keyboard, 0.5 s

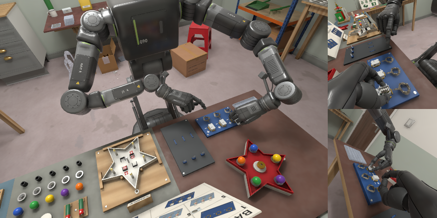R 79 576 506, 38 91 -14, 85 -41 -32, 0, tips 33 78 94, 28 110 121, 5 40 64, -10 38 59, -22 37 54. L 274 601 483, -15 91 38, 93 0 37, 6, tips 15 -32 125, 15 -63 126, 6 -44 65, -10 -41 58, -22 -41 52. Base. Camera 1420, -6 74 67, 100 8 0

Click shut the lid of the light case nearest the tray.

L> s1 i5 j2 x6
